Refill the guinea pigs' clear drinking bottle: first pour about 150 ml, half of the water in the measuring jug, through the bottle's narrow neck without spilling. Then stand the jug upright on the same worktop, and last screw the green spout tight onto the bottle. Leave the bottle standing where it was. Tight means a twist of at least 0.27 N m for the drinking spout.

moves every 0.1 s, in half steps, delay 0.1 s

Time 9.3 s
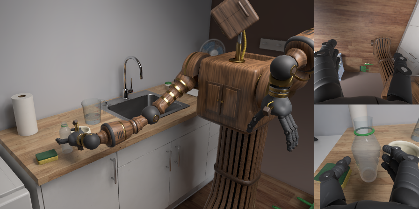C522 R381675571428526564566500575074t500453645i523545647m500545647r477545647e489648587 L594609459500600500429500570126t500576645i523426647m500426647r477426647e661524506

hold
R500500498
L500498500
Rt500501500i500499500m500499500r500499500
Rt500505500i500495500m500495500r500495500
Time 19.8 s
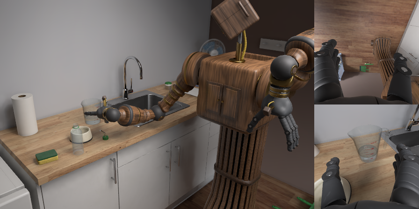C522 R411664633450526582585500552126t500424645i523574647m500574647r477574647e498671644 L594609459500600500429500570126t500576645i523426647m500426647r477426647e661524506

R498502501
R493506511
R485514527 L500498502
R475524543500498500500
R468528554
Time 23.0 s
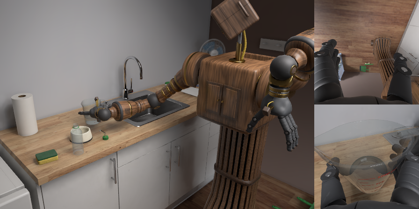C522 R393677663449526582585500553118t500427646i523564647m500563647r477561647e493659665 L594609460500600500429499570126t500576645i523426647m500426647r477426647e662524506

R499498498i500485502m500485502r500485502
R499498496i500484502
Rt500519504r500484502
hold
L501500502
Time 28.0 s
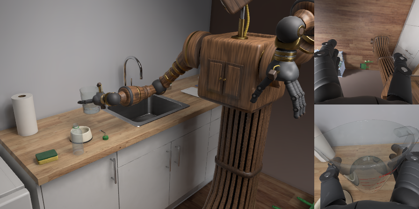C522 R398650640424526560562500579115t500429646i523563647m500562647r477560647e503638668 L594581460500600500429500570126t500576645i523426647m500426647r477426647e662496506

R537496406500458500500
R541498409500458500500
R543500414500458500500
R548502421500458500500
R547504431500462502500
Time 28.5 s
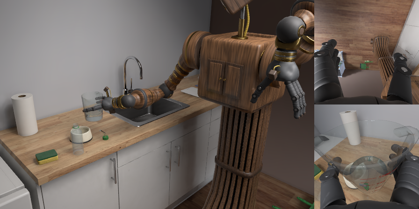C522 R408651614407526525526499597115t500429646i523563647m500562647r477560647e514644669 L594581459500600500429500570126t500576645i523426647m500426647r477426647e661496506

R545508441500466502500
R536508451500472500500
R530506462500478500500t500518505i500484502r500486501
R521506474498484500500
R514504485498488500500
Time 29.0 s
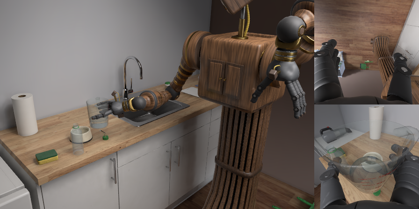C522 R419653599403526500499500600115t500429646i523563647m500561647r477560647e522646671 L594581460500600500429500570126t500576645i523426647m500426647r477426647e661496506

R510500492
hold
R504496501
R501496502 L500500500
R498498501 L500500498
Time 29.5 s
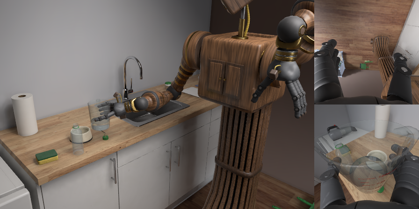C522 R420653597404526496496500600115t500429646i523563647m500561647r477560647e523646671 L595581460500600500429500570126t500576645i523426647m500426647r477426647e661496506

R496498501502500500500
R493496502504500501500
R487494503508500502500
R478494505512500503500
R468494507517500506500
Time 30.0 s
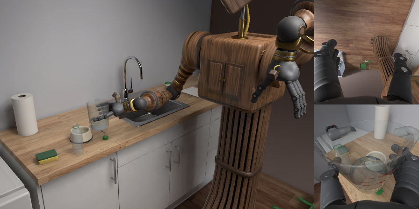C522 R417653598403525497496496600115t500429646i523563647m500561647r477560647e521646671 L594581460500600500429500570126t500576645i523426647m500426647r477426647e662496506

R458494504521500507500 L500500500
R450494504523500506500
R447492508525498506500
R449490506527498509500
R457492506527500509500 L503498503
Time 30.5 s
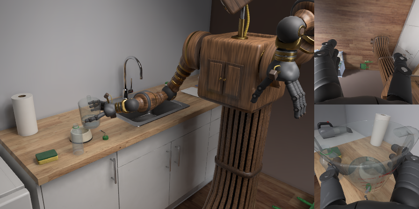C522 R404652600402520501496474597115t500428646i523563647m500561647r477560647e514645666 L594582459500600500429500570126t500576645i523426647m500426647r477426647e662496506

R465492502525500508500
R468492494523500508500
R472494487523500506500
R475496484523500506500
R481496485521500507500
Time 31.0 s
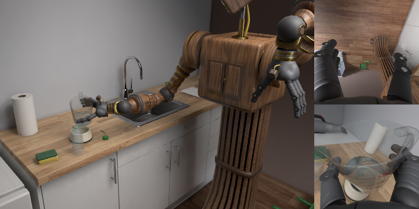C522 R394651599401512505498452588115t500428646i523562647m500561647r477560647e511647657 L594581460500600500429500570126t500576645i523426647m500426647r477426647e662496506

R484496488521500507500
R488494489519500505500
R492494490519500505500
R494496490519500507500
R496496491517500506500
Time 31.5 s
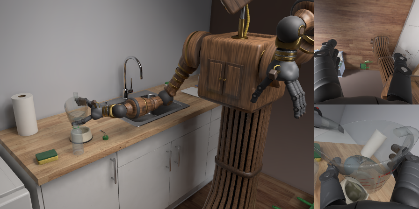C522 R390651596400507507501438578115t500428645i523562647m500561647r477560647e510648651 L594581460500600500429500570126t500576645i523426647m500426647r477426647e662496505

R499492494516500504500
R501494494514500503500 L502498500
R500498498512500503500
R500498498508500502500 L500500500
R500496498505500503500
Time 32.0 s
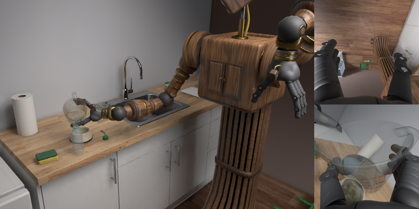C522 R389650593400502507504427568115t500428645i523562647m500561647r477560647e510649647 L594581460500600500429500570126t500576645i523426647m500426647r477426647e662496506

R502494499503500503500
R502494499502500500500
R502496500502500500500
R502496499t500518505m500487502r500487502
hold
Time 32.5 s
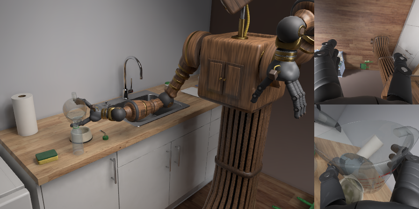C522 R389650593400500507505425566115t500428645i523562647m500561647r477560647e510650647 L594581460500600500429500570126t500576645i523426647m500426647r477426647e662496506

hold
hold
hold
hold
hold
